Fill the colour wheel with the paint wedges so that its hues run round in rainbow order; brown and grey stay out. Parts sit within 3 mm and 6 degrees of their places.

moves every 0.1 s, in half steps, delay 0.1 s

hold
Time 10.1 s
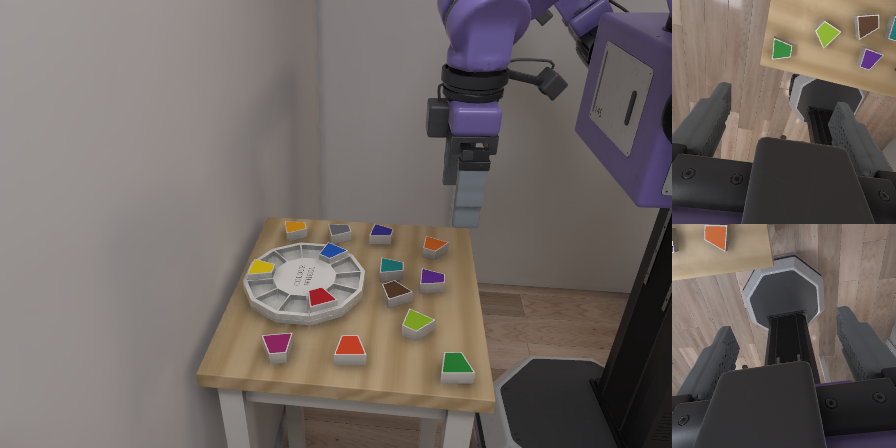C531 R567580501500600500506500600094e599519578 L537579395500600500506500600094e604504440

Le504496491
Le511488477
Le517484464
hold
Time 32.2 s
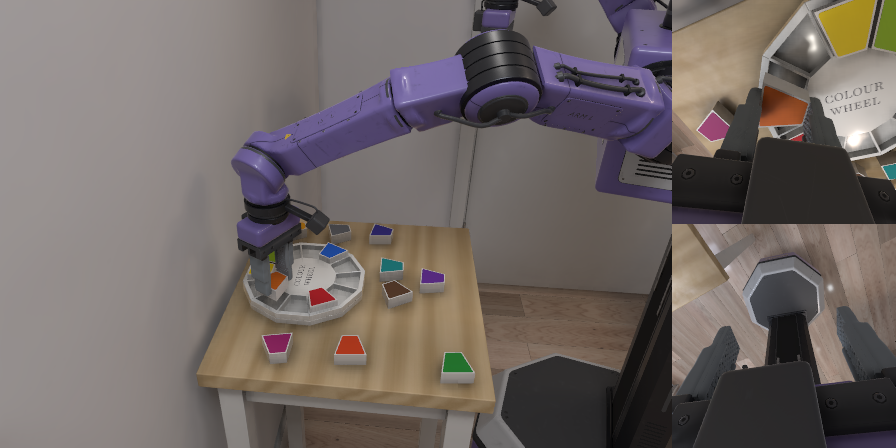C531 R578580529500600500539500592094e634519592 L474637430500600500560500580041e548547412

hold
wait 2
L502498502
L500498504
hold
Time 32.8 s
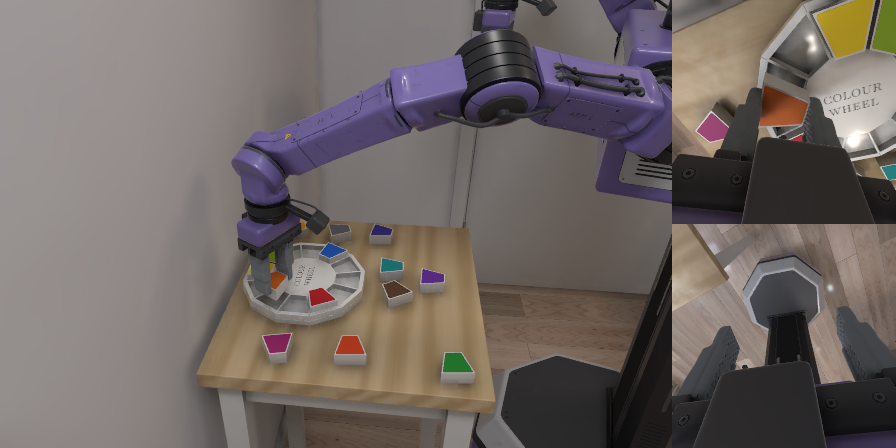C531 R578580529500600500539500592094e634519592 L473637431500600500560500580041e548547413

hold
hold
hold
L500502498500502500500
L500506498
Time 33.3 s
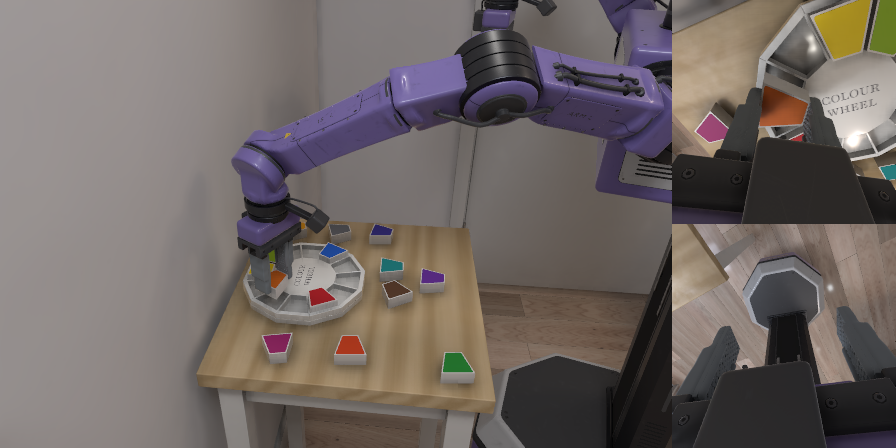C531 R578580529500600500539500592094e634519592 L473637431500600500560500580041e548547413

L500510498
L500512500500502500500
L500514500
L500514500
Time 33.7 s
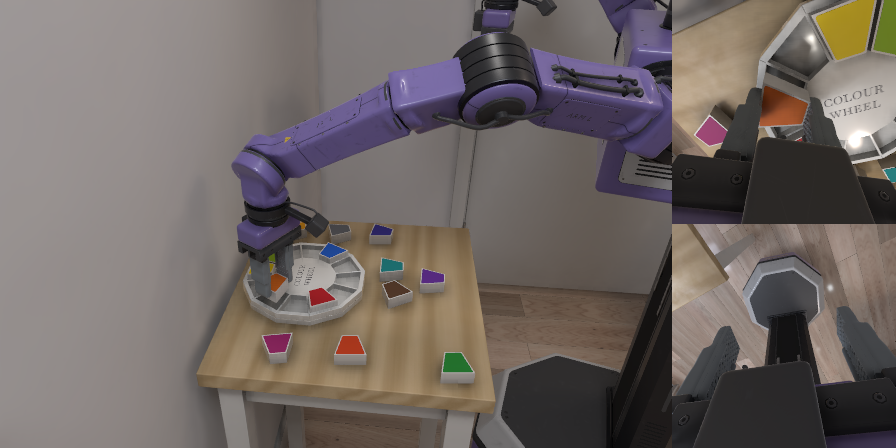C531 R578580529500600500539500592094e634519592 L473639431500600500561500579041e547548413

L500514500
L500514500
L500514500
L500514500
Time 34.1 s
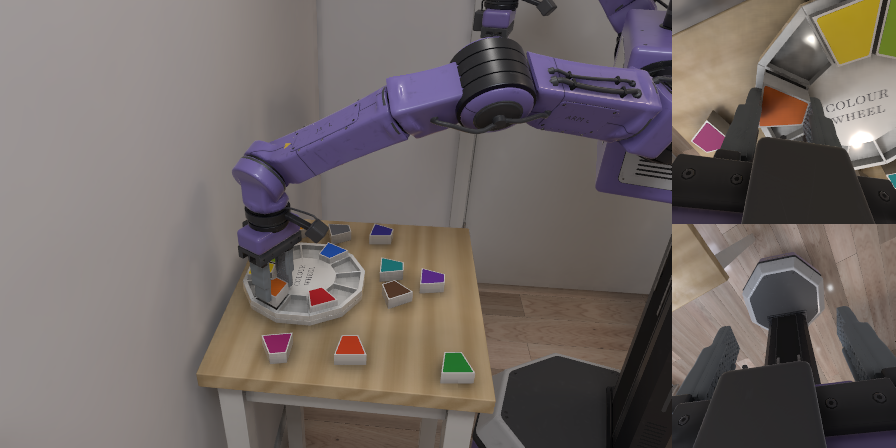C531 R578580529500600500539500592094e634519592 L473642431500600500561500579041e547550414

L500514500
L500514500
L502512500
hold
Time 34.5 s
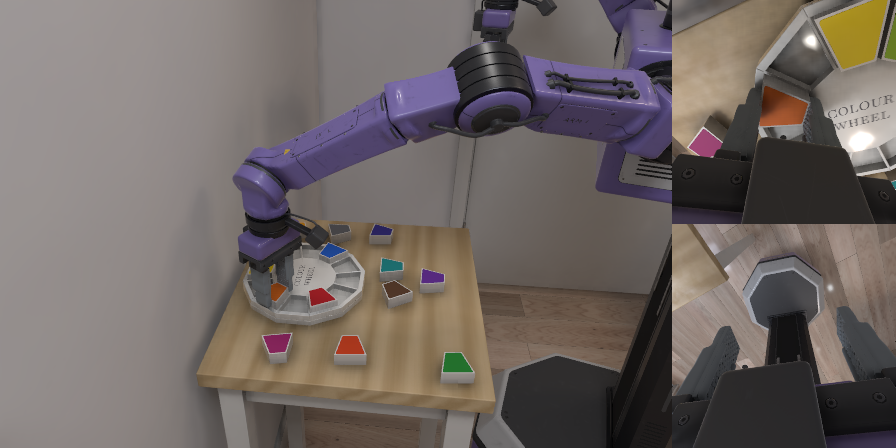C531 R578580529500600500539500592094e634519592 L473644431500600500561500579041e546551414

hold
L500500500
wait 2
L500500500500500500517
hold
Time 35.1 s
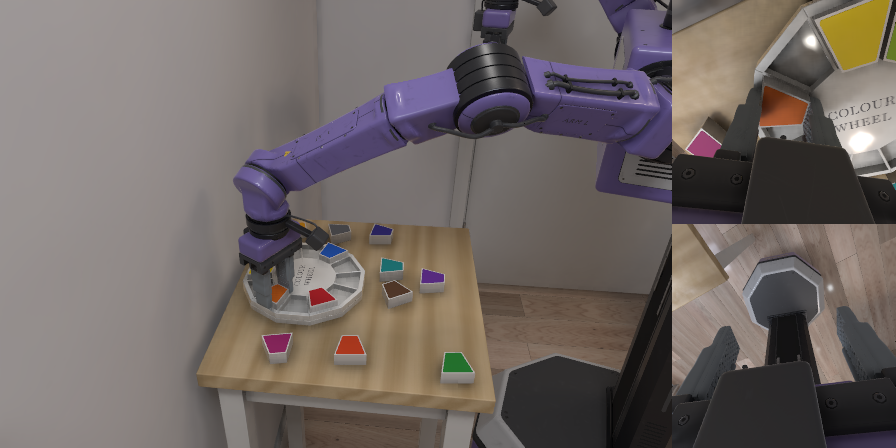C531 R578580529500600500539500592094e634519592 L473645431500600500561500579043e546551414

hold
L500500500
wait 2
L500482500
L502464498500498500500
L512452488500492500500
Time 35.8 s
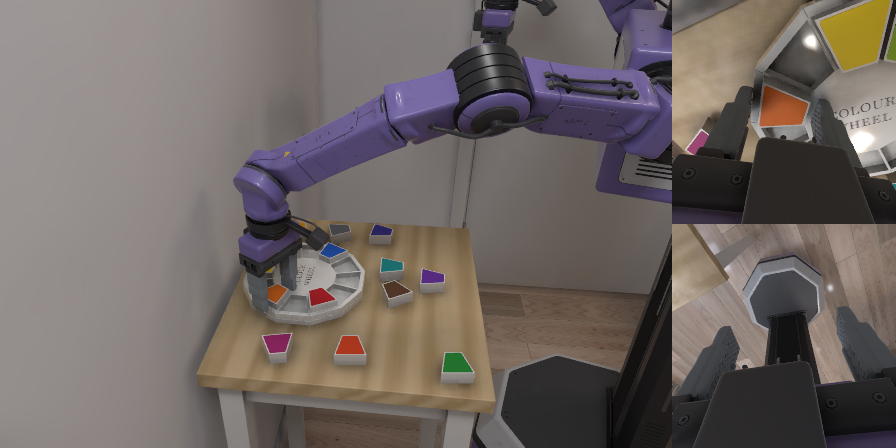C531 R578580529500600500539500592094e634519592 L473644431500600500561500579058e547550414

L529456475500482500500
L552466454500468500500e538450441
L574476435500456500500
L595488417500446500500
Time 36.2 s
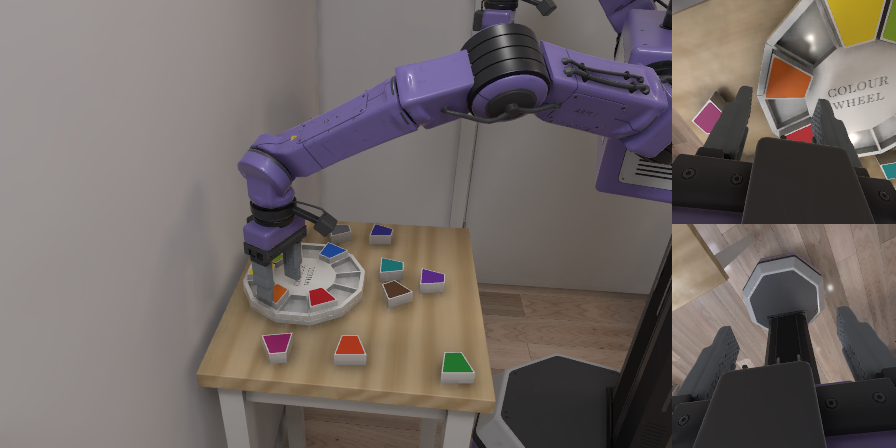C531 R578580530500600500539500592094e634519592 L478636426499600500551501586058e552542405

L605496410500438500500
L607508410500438498500
L599518417500442498500
L578528433500454498500
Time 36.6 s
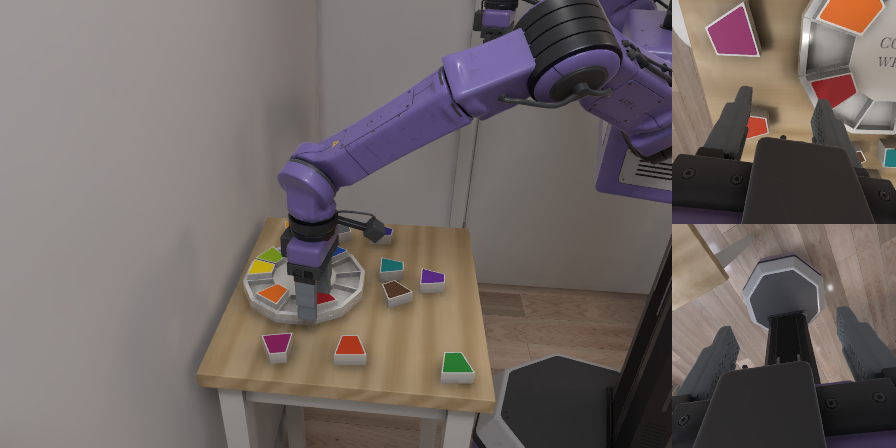C531 R578580529500600500539500592094e634519592 L495636411499600500519500598058e564532394

L556530450500466498500e527490477
L533522471500480498500e512500486
hold
hold
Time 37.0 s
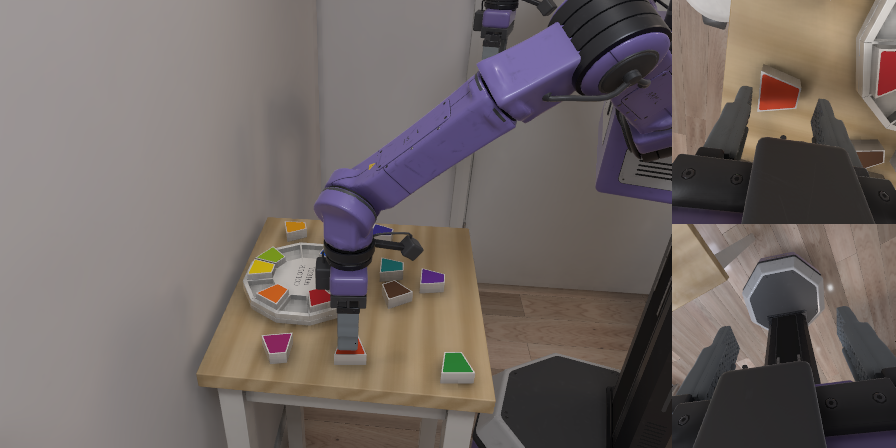C531 R578580529500600500539500592094e634519592 L505640403499600500500500600058e568531391

hold
L500500500
hold
hold
L500500498
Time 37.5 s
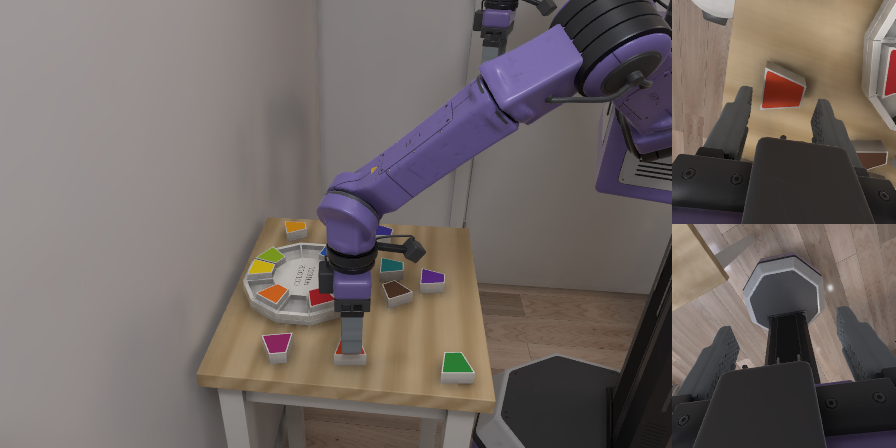C531 R578580529500600500539500592094e634519592 L505640403500600500500500600058e568531391

L500500498
hold
hold
L500516500
L498530500
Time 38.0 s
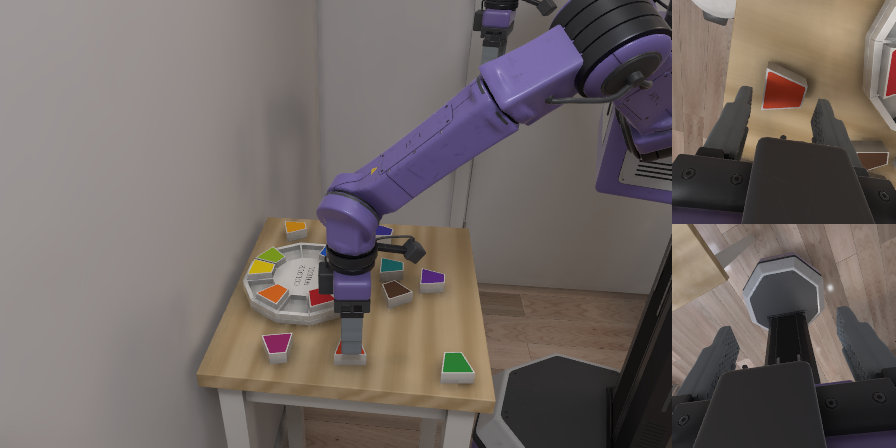C531 R578580529500600500539500592094e634519592 L505641403499600500500500600058e568531391

L500536500
L498530500
L500520500
L500514500
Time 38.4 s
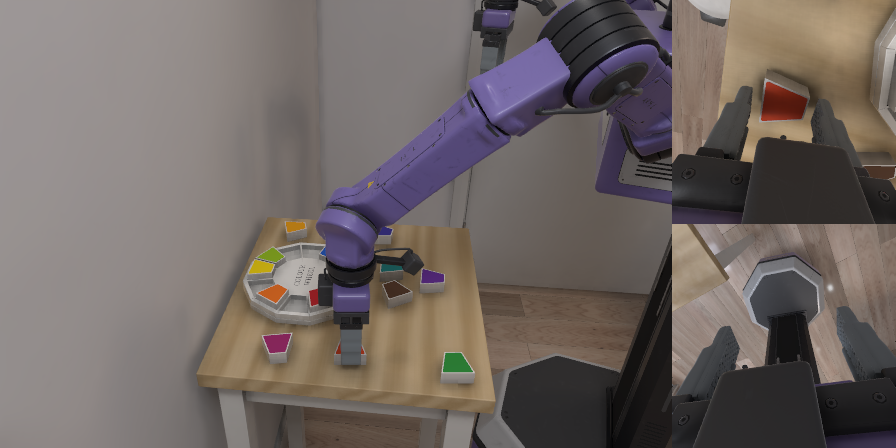C531 R578580529500600500539500592094e634519592 L505646403500600500500500600058e565534391

hold
L500504500
hold
L500500500500500500470
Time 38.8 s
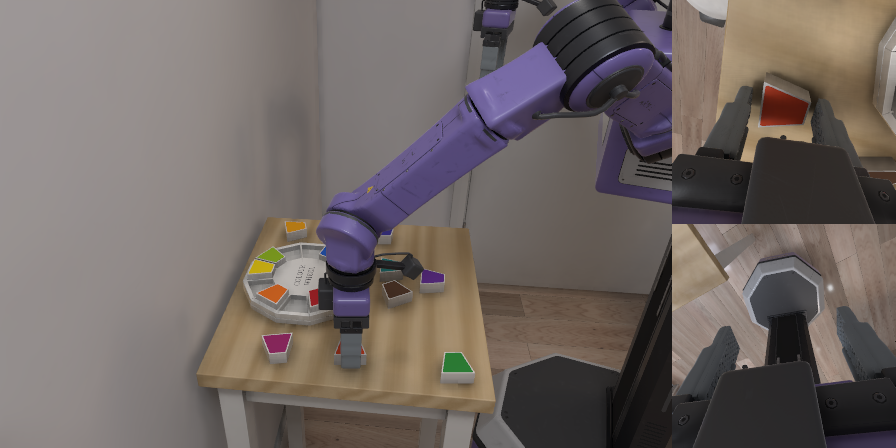C531 R578580529500600500539500592094e634519592 L505648403500600500500500600058e565535391

hold
hold
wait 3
L500478500
L498456504
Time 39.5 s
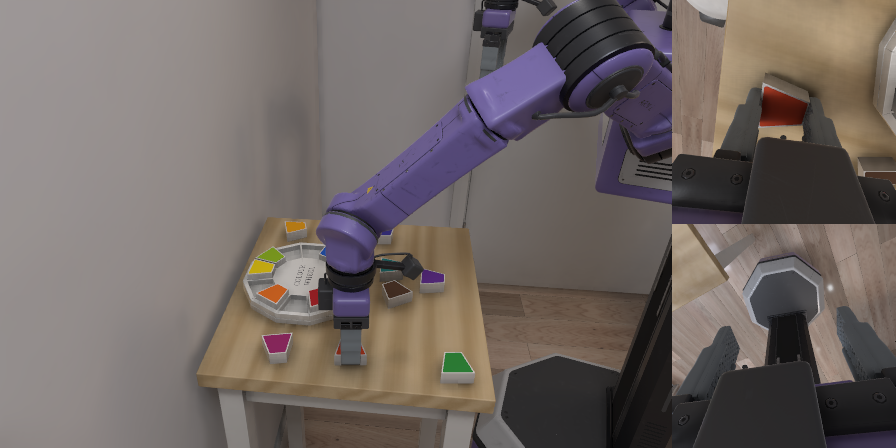C531 R578580529500600500539500592094e634519592 L505648403500600500500500600041e565535391

L487436516500502500500e518472503
L473430533500506500500e506478512
L448440558500510500500e481494529
L427458577500512500500e456508550
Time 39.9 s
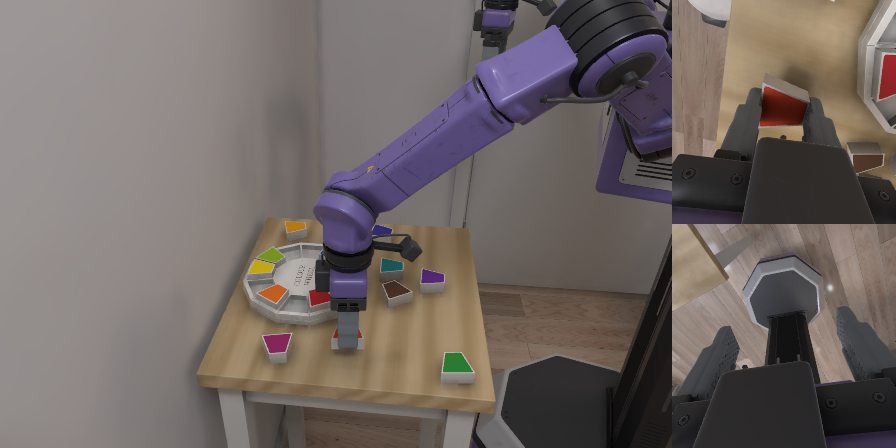C531 R578580529500600500539500592094e634519592 L502637406499600500501500600041e566530393

L413484593500514498500e438526566
L410504597500514500500e431540574
L425520583500512500500
L444526562500508502500
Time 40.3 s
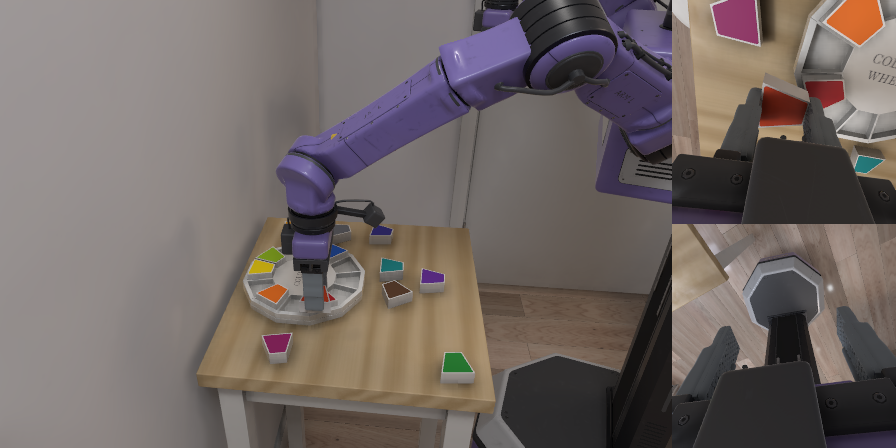C531 R578580529500600500539500592094e634519592 L488634421501600500509500600041e555536405

L469520535
hold
hold
hold
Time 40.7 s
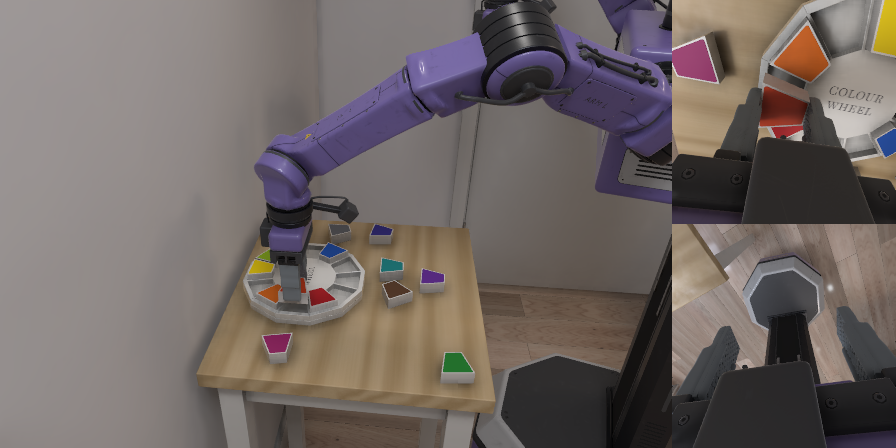C531 R578580529500600500539500592094e634519592 L482638427500600500512500599041e552539409

hold
L500500500
L500504500500502500500
L500508500
L500512500
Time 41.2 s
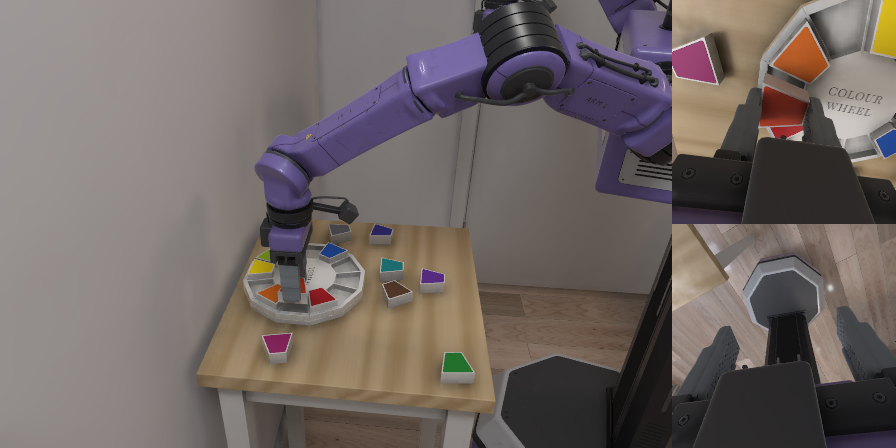C531 R578580529500600500539500592094e634519592 L482638427500600500512500599041e552540409

L500512500
L500514500
L500514500
L500514500
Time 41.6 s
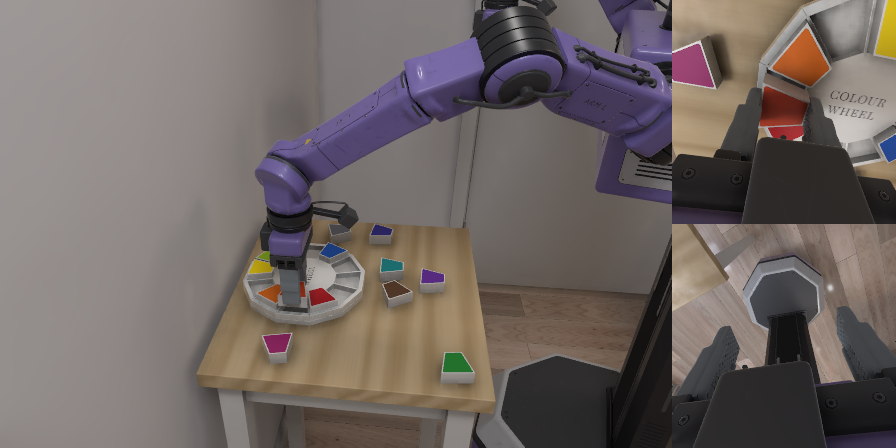C531 R578580529500600500539500592094e634519592 L482640427500600500513500599041e551541409

L500514500
L500514500
L500514500
L502514500
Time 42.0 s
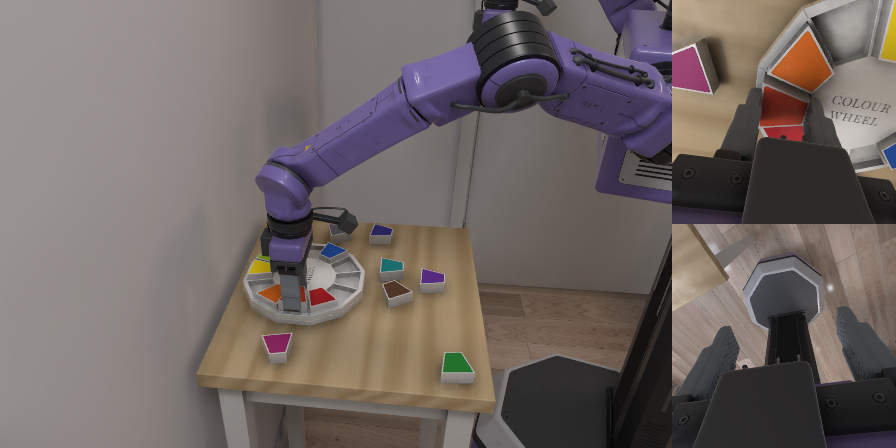C531 R578580529500600500539500592094e634519592 L482643427500600500513500599041e550542410

L500512500
hold
hold
hold
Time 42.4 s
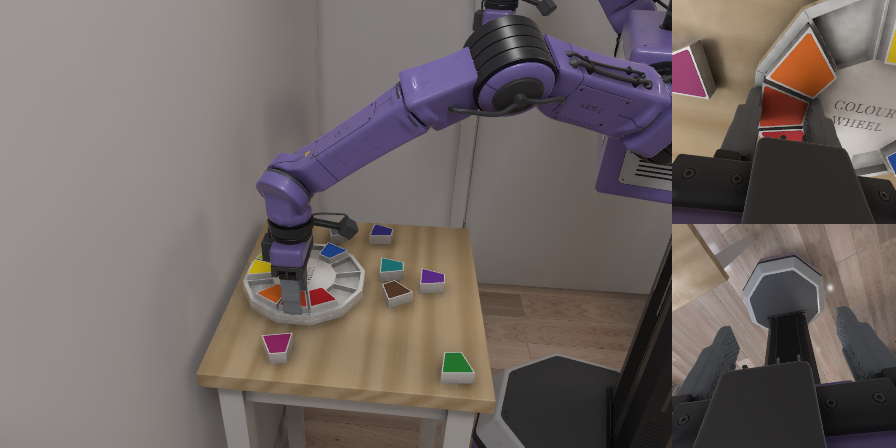C531 R578580529500600500539500592094e634519592 L482645427500600500513500599041e550543410

L500500500500500500517
hold
hold
hold
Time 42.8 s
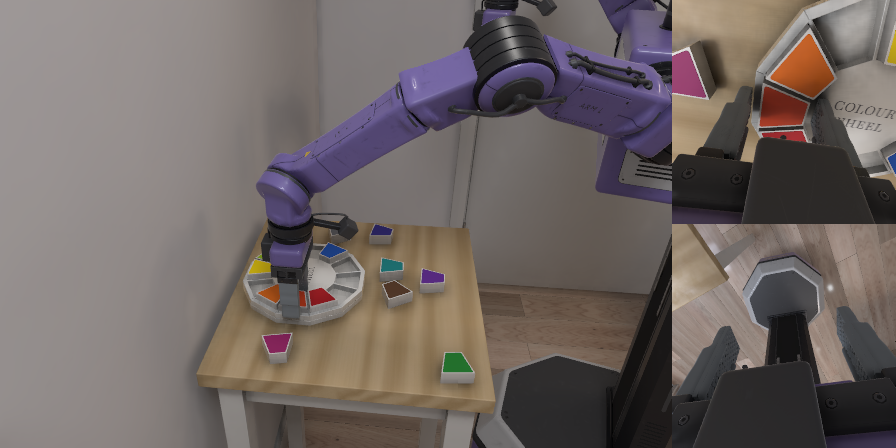C531 R578580529500600500539500592094e634519592 L482645427500600500513500599058e550543410

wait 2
L500482500
L504464498
L516452491
L535458481500498500500
L563468466500496500500e546454450
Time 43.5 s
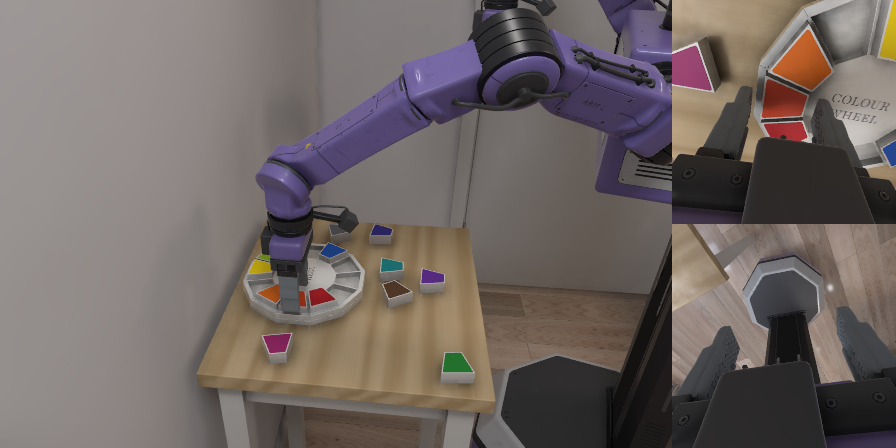C531 R578580529500600500539500592094e634519592 L483639426500600500513500599058e553538408

L588480453500494500500
L612490440500492500500
L626496432500492498500
L637500429500492498500
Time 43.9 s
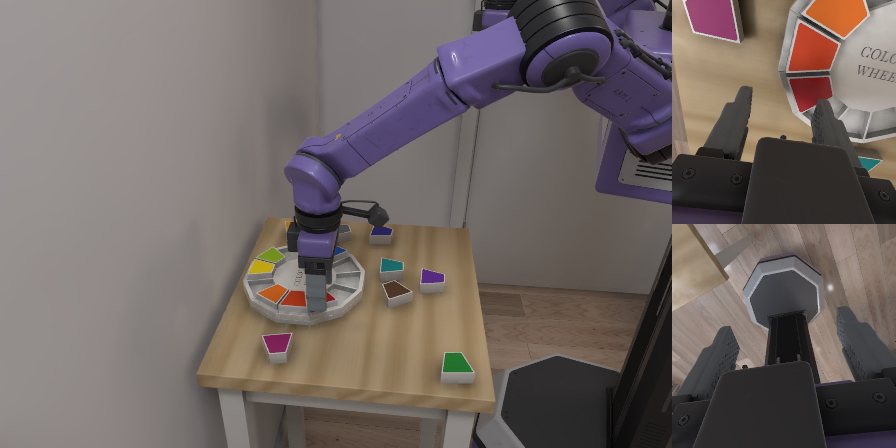C531 R578580529500600500539500592094e634519592 L498636418499600500509500600058e565529397

L639502429500492498500e585438469
L639502427500490498500e576428503
L637502427500490498500e565424530
L629508431500490498500e549434542
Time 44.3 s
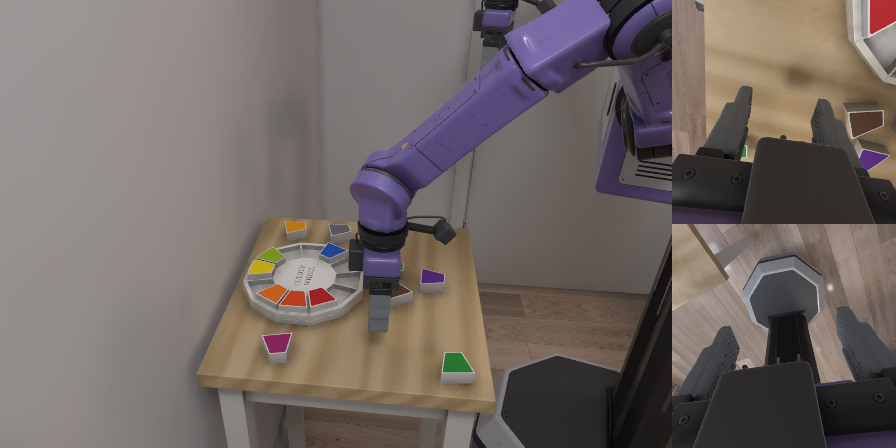C531 R578580529500600500539500592094e634519592 L521636406499600501504499600058e578517395

L616516436498492498500e533454539
L592524447498494498500e513474528
L565526460498494498500e499490520
L539520477e494498510
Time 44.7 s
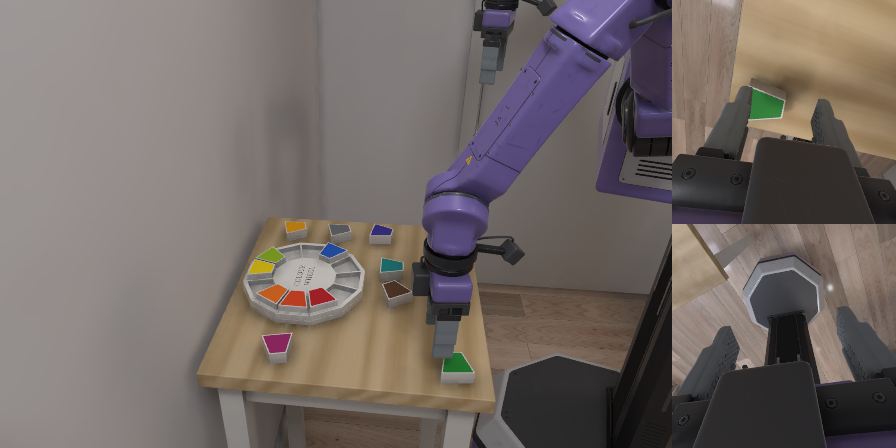C531 R578580529500600500539500592094e634519592 L540639396499600500500500600058e582511400

Le494500506
hold
hold
hold
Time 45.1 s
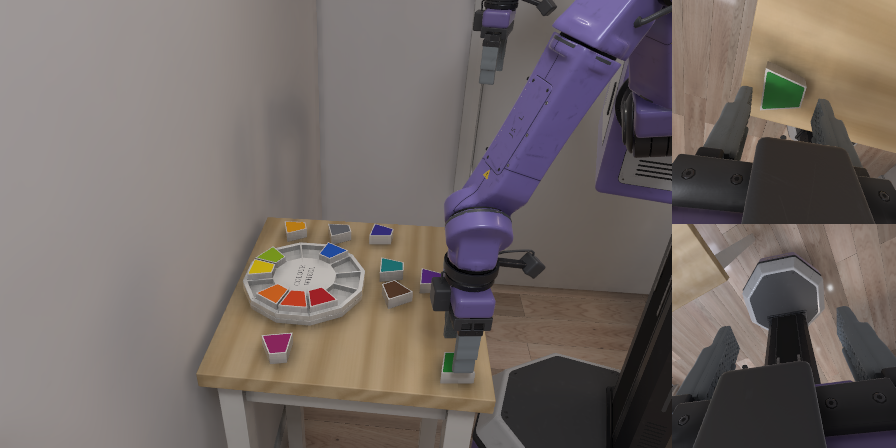C531 R578580529500600500539500592094e634519592 L543641394500600500499500600058e582511401

L498516500500502500500e484508503
L498530500e470516507
L500536500e466520505
L500530500
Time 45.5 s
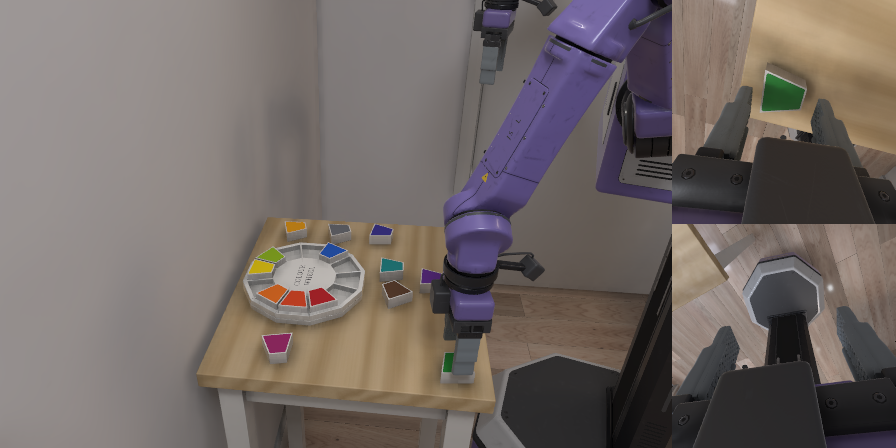C531 R578580529500600500539500592094e634519592 L543644394500600500499500600058e578513401

L500520500
L500514500
L500508500
hold
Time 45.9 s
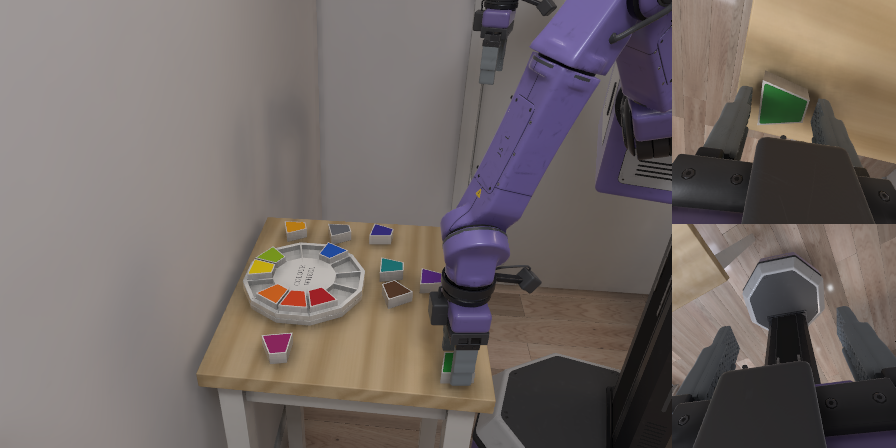C531 R578580529500600500539500592094e634519592 L543647394500600500499500600058e575515401

hold
hold
L500500500500500500470
hold
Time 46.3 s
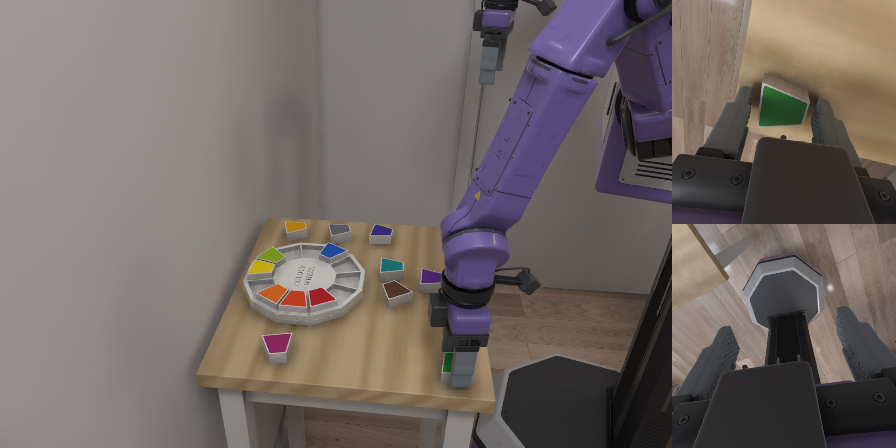C531 R578580529500600500539500592094e634519592 L543648394500600500499500600056e575515401

L500500500
hold
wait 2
L500478500
L498456502500504500500
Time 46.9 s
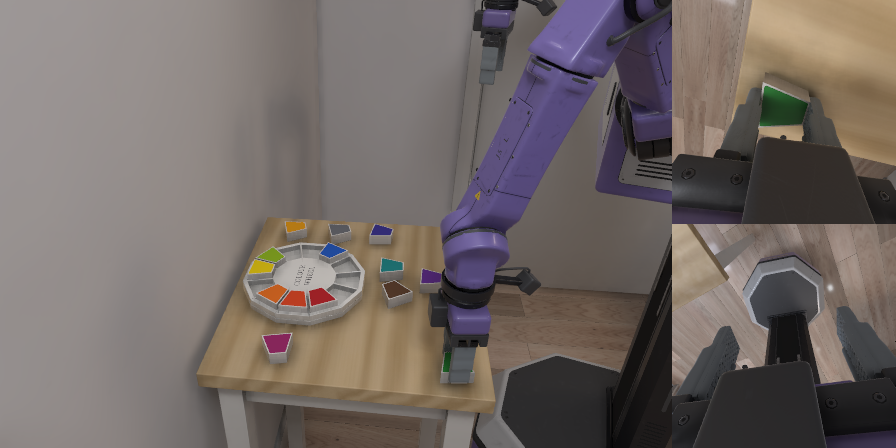C531 R578580529500600500539500592094e634519592 L543648394500600500499500600041e576515401

L488434514500516500500e539460523
L475430529500532500500e531462537
L452440552500558500500e511474540
L431458574500582500500
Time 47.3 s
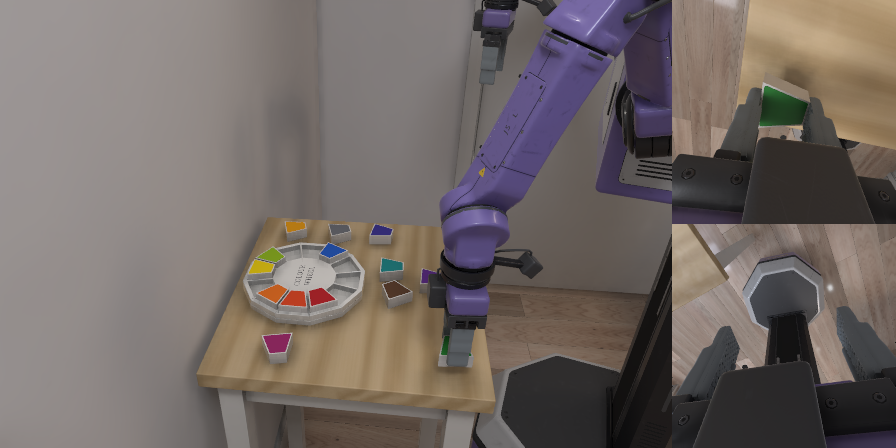C531 R579580529500600500539500592094e634519592 L541637397499600500510500599041e581509406

L413478593500604500500
L402490605500618500500
L396498610500624500500
L394498612500626500500
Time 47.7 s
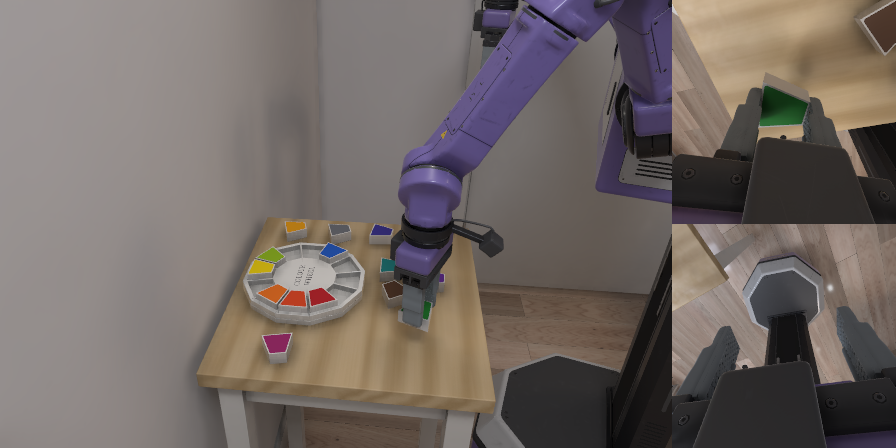C531 R578580529500600500539500592094e634519592 L526633412500600500565500576041e575512408

L394500614500626500500
L392498614502626502500
L392500612502628502500
L392500612502628502500
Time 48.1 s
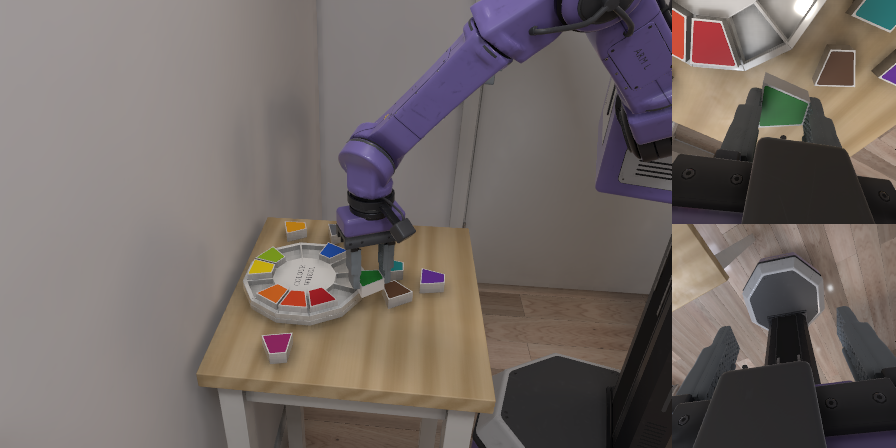C531 R578580529500600500539500592094e634519592 L508633431501600499599499511041e563523408

L394500612502628502500
L394500612502624502500
L400506607502618502500
L411516595502608502500
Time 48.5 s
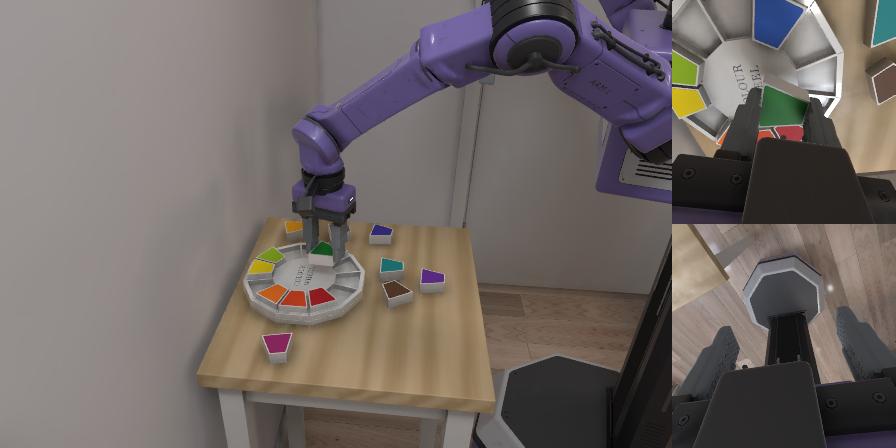C531 R578580529500600500539500592094e634519592 L490633450500600499580499441041e551537416

L429524576502586502500
L448526554502562502500
L469520533500536502500
hold
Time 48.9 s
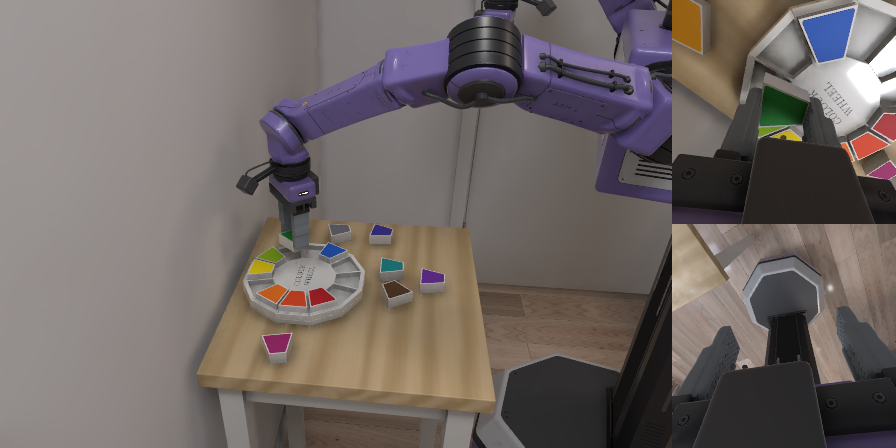C531 R578580530500600500539500592094e634519592 L478637463500600500543500410041e545548426

hold
hold
hold
L500502500
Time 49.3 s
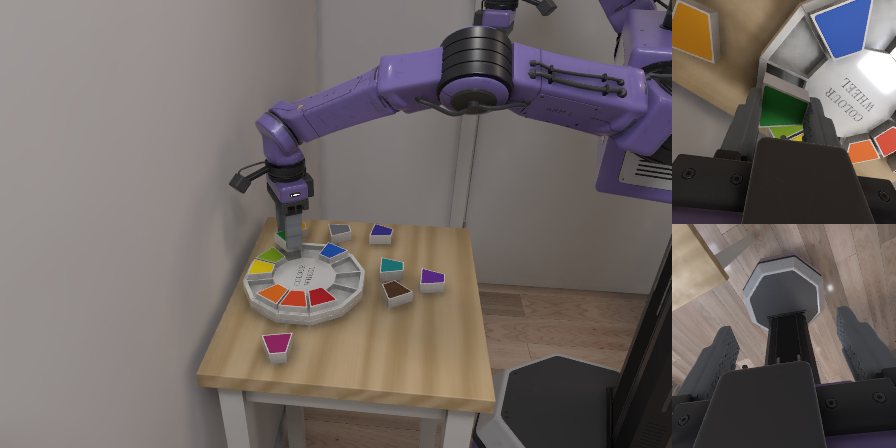C531 R578580529500600500539500592094e634519592 L477637464500600500539500408041e545549427

L500506500500502500500
L500510500
L500512500
L500514500
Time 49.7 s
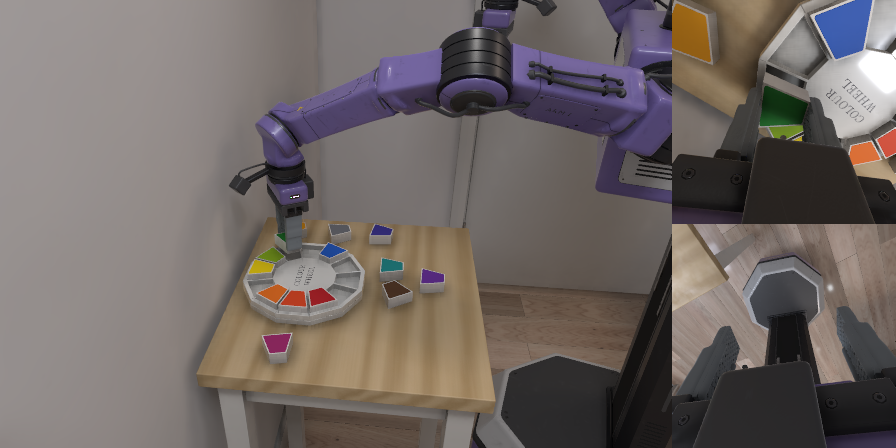C531 R578580529500600500539500592094e634519592 L477639464500600500538500408041e544550427

L500514500
L500514500
L500514500
L500514500
